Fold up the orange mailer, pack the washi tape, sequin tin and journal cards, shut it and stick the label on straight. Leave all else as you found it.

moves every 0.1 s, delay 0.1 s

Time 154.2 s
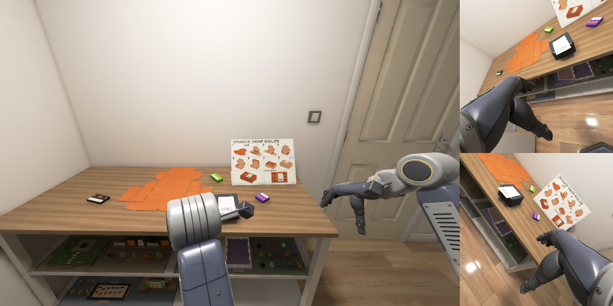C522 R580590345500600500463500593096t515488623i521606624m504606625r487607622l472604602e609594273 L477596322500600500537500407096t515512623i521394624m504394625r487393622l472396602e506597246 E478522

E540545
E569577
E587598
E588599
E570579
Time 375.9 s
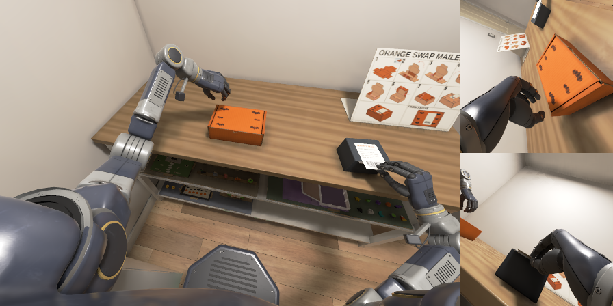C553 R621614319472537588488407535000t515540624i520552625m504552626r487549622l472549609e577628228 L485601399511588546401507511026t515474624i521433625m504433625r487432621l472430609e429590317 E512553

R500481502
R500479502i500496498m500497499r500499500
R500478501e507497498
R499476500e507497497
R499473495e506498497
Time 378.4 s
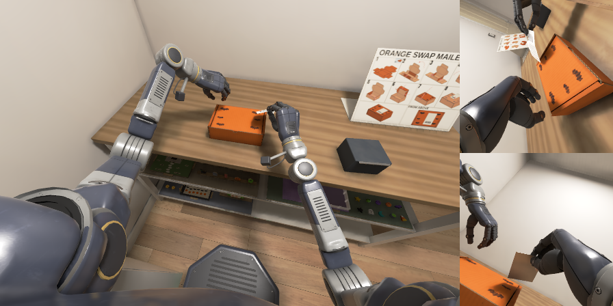C553 R527593368476533591500406534000t515542623i520553625m503550625r488546621l472549609e572627249 L485601398511588546401507511026t515474624i521433625m504433625r487432621l472430609e429590317 E512553

R450495518
R470496511
R491498503
R501498499
Rt500504499i500496499m501498499
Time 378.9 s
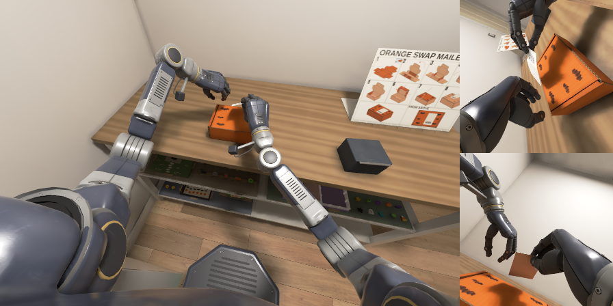C553 R510592375476533591501406534000t515542623i520553625m503550625r488546621l472549609e570623261 L485601398511588546401507511026t515474624i521433625m504433625r487432621l472430609e429590317 E512553

R502501499500501501500
R503509501501508508500 L502499496
R503517500501516514500i500497499 L503499494
R501519496502515513500 L502499495
R501519493502510509500t500506498i500496498
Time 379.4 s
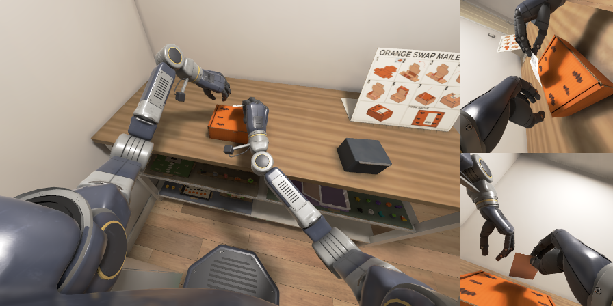C553 R512597375486530594518407532000t515542624i521553625m504550625r488546621l472549609e564625261 L486601397511588546401507511026t515474624i521433625m504433625r487432621l472430609e429591317 E512553

R500519491501505504500t500505498e497502497
R498518489500502501500i500497499
R499519490
R498518491t500504499
R500511494
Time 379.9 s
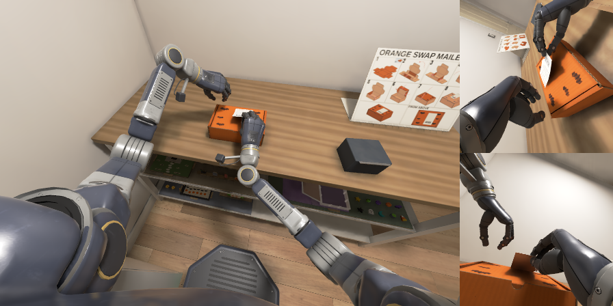C553 R511607371491528596526408529000t515542624i521553625m504550625r488546621l472549609e563627257 L486601397511588546401507511026t515474624i521433625m504433625r487432621l472430609e429591317 E512553

hold
hold
Rt500505498i499496498m500495497 L501500499
Rt500506498i499495498 L505500498
R500500500500501502500 L526504491
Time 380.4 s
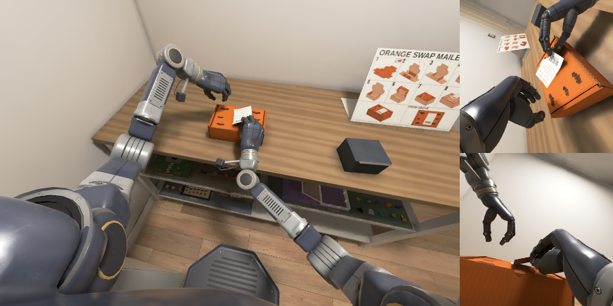C553 R511609370491527596526408529000t516542623i521553625m504551626r488546621l472549609e563627256 L486601397511588546401507511026t515474624i521433625m504433625r487432621l472430609e430591317 E512553

R500501500500502504500 L550509484
R500501499500502505500 L561511481
R500500499501502505500 L558509482
R500500499501503504500 L536505488e513501501
R499500499500502504500i500495498 L512502495500500500500
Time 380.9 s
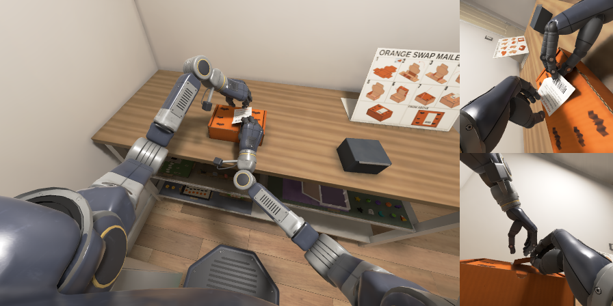C553 R510609369492526596533410527000t515542624i520553625m504551626r488546621l472549609e561627258 L511606389511588546401506511026t515474624i521433625m504432625r487432621l472430609e440595317 E512553

R499500499500501503500
hold
Rt500503499i500497499m501496498
L500499499
Rt500504498i500499499m500503500r500503500l500502500
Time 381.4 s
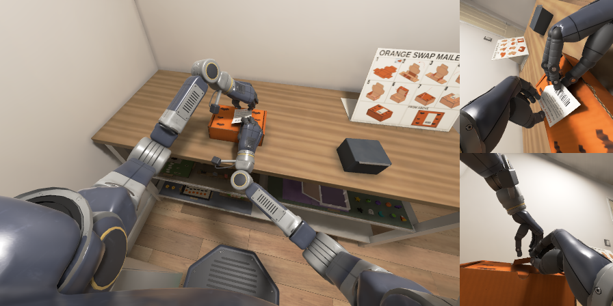C553 R510609369493525596536411526000t515542624i521552625m504551626r488546621l472549609e560627258 L512606389511588546401506511026t515474624i521433625m504432625r487432621l472430609e440595317 E512553

Rt501506497
Rt501508497i499498499
Rt502509497i499495498m500503500r500503500l500502500
Rl500502500
Rt503507498m500503500r500503500l500503500
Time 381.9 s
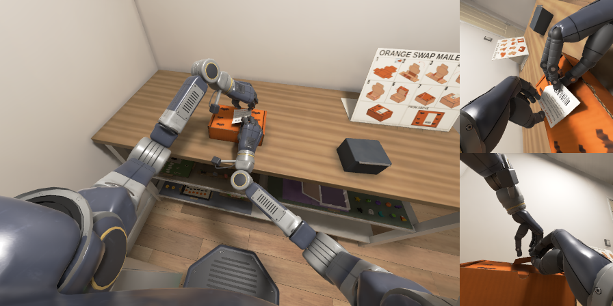C553 R510609369493525596536411526000t515544623i521554625m504555626r488550621l472552609e560627258 L512606389511588546401506511026t515474625i521433625m504432625r487432621l472430609e440595317 E512553

Ri500495498m500503500l499503501
Rr501503500l499504501
hold
hold
hold
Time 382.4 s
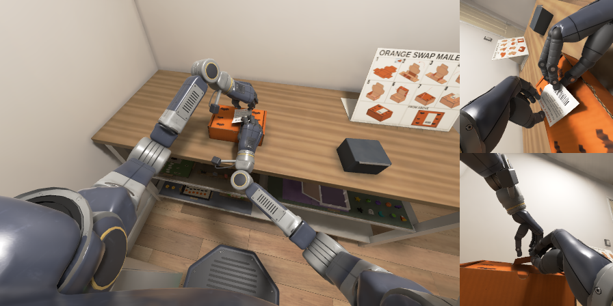C553 R510609369493525596536411526000t515545623i521554625m504559626r489554621l471557610e560627258 L512606389511588546401506511026t515474625i521433625m504432625r487432621l472430609e440595317 E512553

hold
R501499499
hold
hold
hold
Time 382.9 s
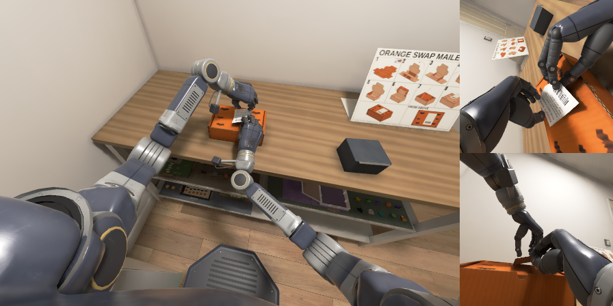C553 R511609369493525596536411526000t515545623i521554625m504559626r489554621l471557610e560627258 L512606389511588546401506511026t515474624i521433625m504432625r487432621l472430609e439595317 E512553

R501500499501503505500
R500500499502506510500
R499500499502506511500
R500499499502506510500
R501499499501504506500
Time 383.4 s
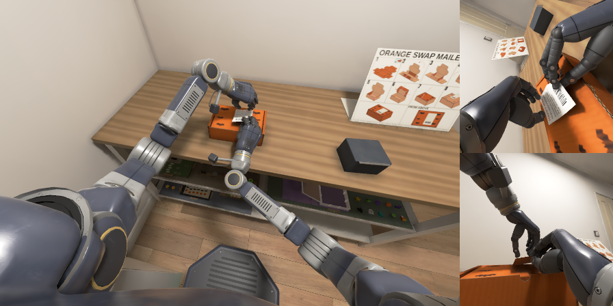C553 R511609369498522598551417520000t515545623i521554625m504559626r489554621l471557610e556626262 L512606389511588546401506511026t515474625i521433625m504432625r487432621l472430609e440595317 E512553

hold
hold
hold
hold
L500508499
L501517499
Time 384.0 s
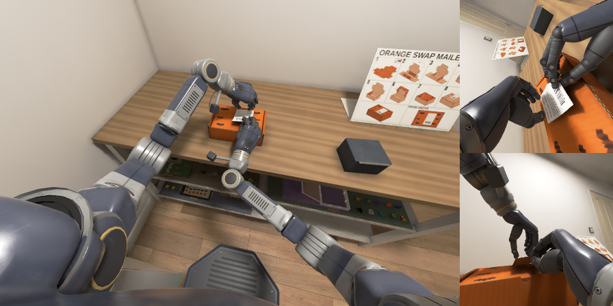C553 R511609369498522598553417519000t515545623i521554625m504559626r489554621l471557610e556625262 L512607389511588546401506511026t515474624i521433625m504432625r487432621l472430609e440596316 E512553

L501517500500499500500
L500512499
L500510499
L500513499
Lt502500500i501500501
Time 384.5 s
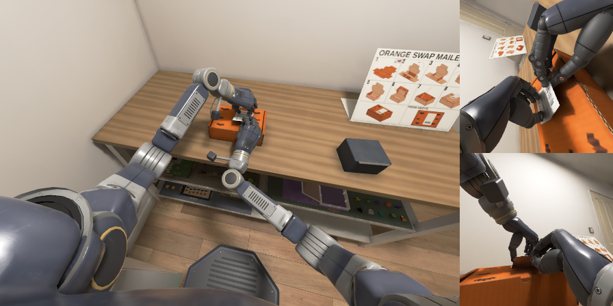C553 R511610370498522598553417519000t515544623i521554625m504559626r489554621l471557610e556625263 L512612389511588547401507510026t513474624i520433625m504432625r487432621l472430609e440599315 E512553

R500499500500500501500 L500513500t503500500
hold
Lt504499500i502499501
Rt501501500i499496499m500502500r500502500l500502500
R500498500t501500500i500499500m500501500r500501500l500501500 Lt505499500i502498501
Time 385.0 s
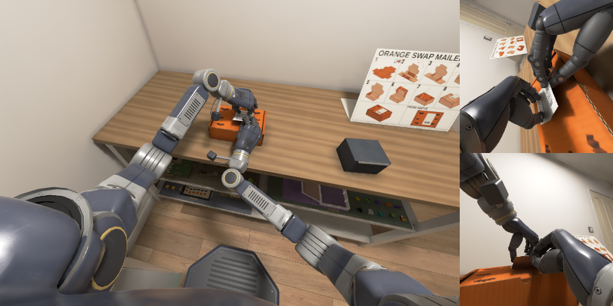C553 R511609370498522598554418519000t515545623i521554625m504559626r489554621l471557610e556625264 L513612390512587547401508510026t513475624i520434625m504432625r487432621l472430609e440599315 E512553

R500496500t500499500i500501500
R500495501t500498500i500502500m500501500r500501500l500501500
R500495501t501497500i500504500m500503500r500503500l500503500 Lt505498501
Rt501497500i500505500m500505500r500505500l500505500 Li502497501
Rt502486500i500510500m500509500r500510500l501510499 Lt506498501
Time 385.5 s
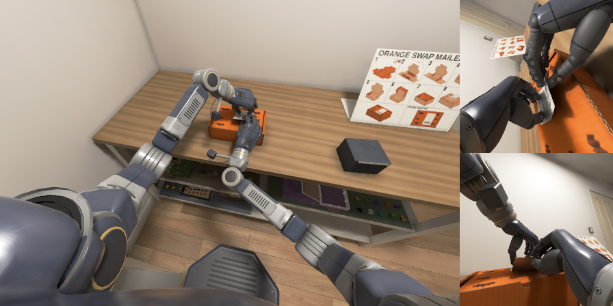C553 R511607371498522598554418519004t514540624i521557625m504562626r489557621l471560610e556625264 L513612390512587547401508510026t514474624i521434625m504432625r487432621l472430609e440599315 E512553

Rt502483500m500505500r499509501
Rt503482500i500506500r499507501l501507499
R499501499t504486501 Li501497501
R498501499t505490501l500501500 Lt507498500
R497500498t506493501i500501501
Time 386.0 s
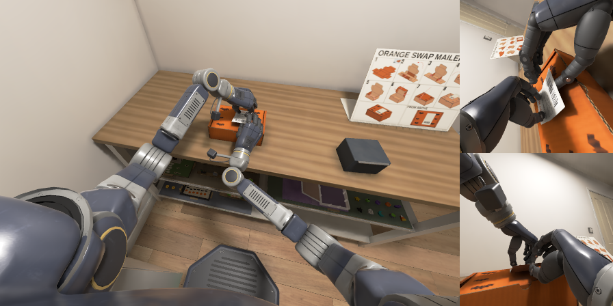C553 R512607370499522598554418519029t512523623i521567625m504568626r488568622l472570609e556625264 L513612390511587547401508510026t513474625i521434625m504432625r487432621l472430609e440599315 E512553

R497500498t506496501 Li501496501
R497500497t507498501 Lt508498499
R496500496t507499501 Li501495501
R496500494t507501501
R496500493t506501501 Lt508498499i500495501
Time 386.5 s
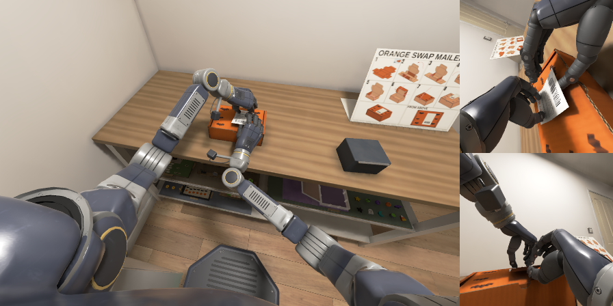C553 R511607369499522598554418519032t514521624i521568626m504568626r488568622l472570609e556626263 L513612390512587547401508510026t514474624i521434625m504432625r487432621l472430609e440599315 E512553

R496499493t506502501
R496499492t506503500e502501499 Lt509498500i500495502
R496499492t506504500 Lt504497500i500499501
R496499491t506504499 Lt502492499i500503500m500502500
R495499490t505504499 Lt502486497i500506499m500504499
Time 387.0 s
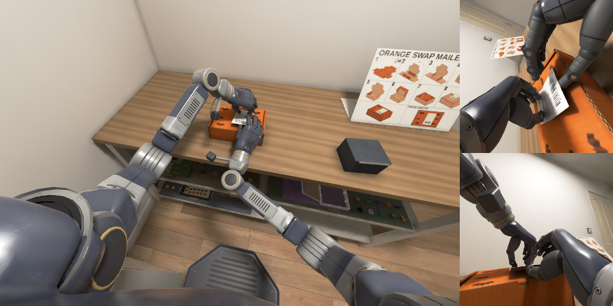C553 R511607367499522598554418519030t516523626i521567626m504568626r488568622l472570609e556626262 L513612389512588547401508510025t514474624i521434625m504432625r487432621l472430609e440599315 E512553

R495499490t504504499 Lt502487497
R499500494t498502500 Lt501495499i501503499m500501499
Rt496500500 Lt499511503i501495501m500497501
Rt496500500 Lt499513503i502494502
hold
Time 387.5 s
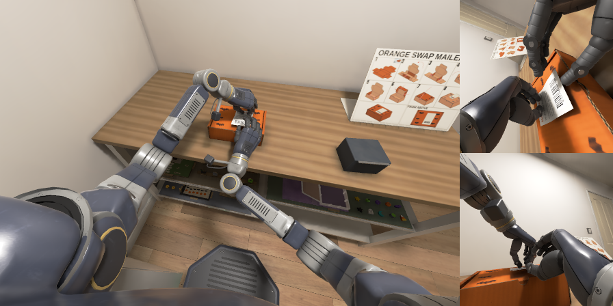C553 R510607364498522598554418519026t517527625i521567626m504568626r488568622l472570609e556627260 L513612390512587547401508510014t515464622i520437624m504434625r487432621l472430609e440599315 E512553

Lt501511502i502493502
Lt502509502i502493502
R501501501 Lt502509502
R501502502 Li502493502
Lt503509502i502492502
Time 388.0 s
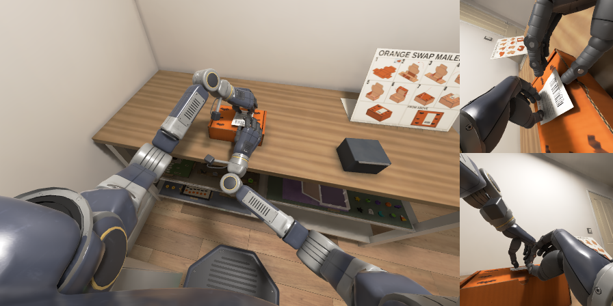C553 R510607365498522598554418519026t516527625i521567626m504568626r488568622l472570609e556627261 L513612390512587547401508510022t513472624i521435624m504433625r487432621l472430609e440599315 E512553

hold
R500500500 Lt504509502i502491503
hold
R500500498 L499513500t505508502
R499500495 L499513500i502490502
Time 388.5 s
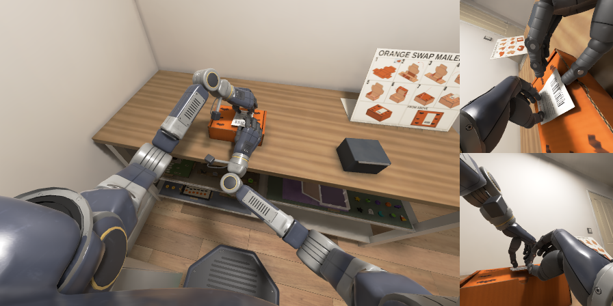C553 R510607365498522598554418519026t516527625i521567626m504568626r488568622l472570609e557627261 L513612390512587547401508510025t513474625i521435625m504433625r487432621l472430609e440599315 E512553

R498500488 L500512500t505507501
R496499481 L500512501t506507501i502489502
R506496476499498497500 L500506498
R524490474497495492500 L499496494t506506501
R538486477496492489500 L498491489i501491501
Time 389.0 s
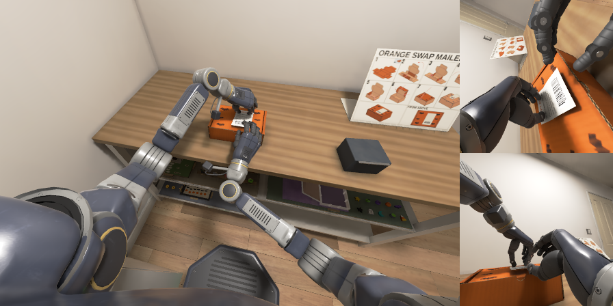C553 R511606355497523597550416522026t516527625i521567626m504568625r488568622l472570609e558631245 L513612389511588546401507510031t515477625i522430627m504433625r487432621l472430609e440598315 E512553

R543485485496490487500 L497492483t503501500i500499499
R542488491495489485500 L496496479t497496499i499506498
R532493495496492488500 L497499485t496494499i498508499
R518497497498495493500 L499501494i499506499
R510499499498497496500 L500503499
